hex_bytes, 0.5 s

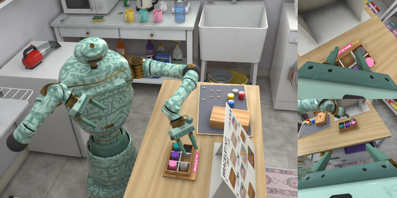R -309 911 1082, 78 62 -14, -21 4 -98, 110. L 100 1062 985, 35 75 -56, -85 2 -52, 52. Base. Camera 2013, -5 61 79, 100 8 0

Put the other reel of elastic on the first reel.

8008008008008008000005F92B76868FE7E56BF86B800800800
